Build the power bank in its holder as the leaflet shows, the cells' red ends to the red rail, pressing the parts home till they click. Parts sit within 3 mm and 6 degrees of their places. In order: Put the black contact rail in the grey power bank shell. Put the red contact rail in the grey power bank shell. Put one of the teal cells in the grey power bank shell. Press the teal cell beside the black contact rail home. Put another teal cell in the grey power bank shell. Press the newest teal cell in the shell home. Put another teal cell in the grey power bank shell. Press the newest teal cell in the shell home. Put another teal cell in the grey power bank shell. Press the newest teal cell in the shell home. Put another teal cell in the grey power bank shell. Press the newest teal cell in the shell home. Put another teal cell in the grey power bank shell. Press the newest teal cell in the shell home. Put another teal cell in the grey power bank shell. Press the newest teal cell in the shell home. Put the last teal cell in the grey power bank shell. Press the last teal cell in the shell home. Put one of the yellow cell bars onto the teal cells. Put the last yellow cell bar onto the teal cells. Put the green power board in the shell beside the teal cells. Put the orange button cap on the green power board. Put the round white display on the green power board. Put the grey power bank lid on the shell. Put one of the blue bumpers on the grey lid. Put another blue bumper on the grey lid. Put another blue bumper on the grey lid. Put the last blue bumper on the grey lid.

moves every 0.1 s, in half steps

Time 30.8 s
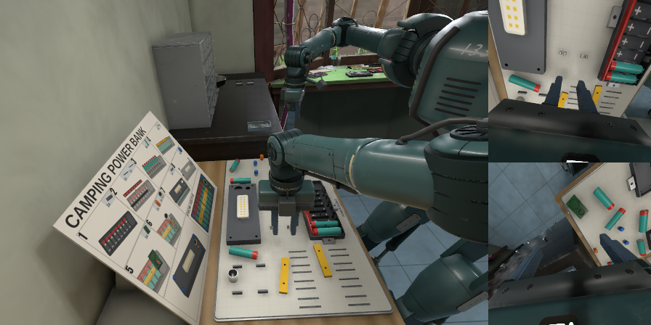C531 R539592464500600501466501406110e591528518 L517614358501600500600499502029e549534295

L448500478500402500500
L449500479500402500500
L451500478500402500500
L453500477498404501500
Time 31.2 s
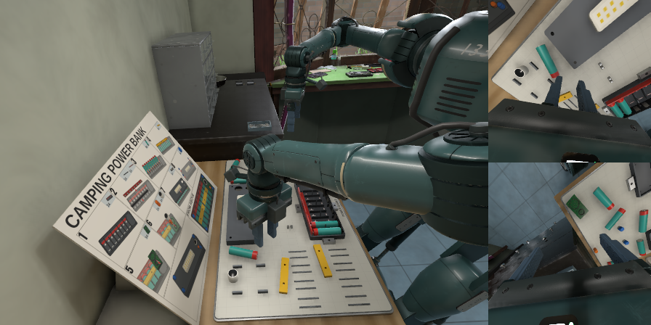C531 R539592464500600501466501406110e591528518 L507614354501600500579499562029e548535296

L458500480498416501500
L467500485500434500500
L480506491500460500500
L489510496500482500500
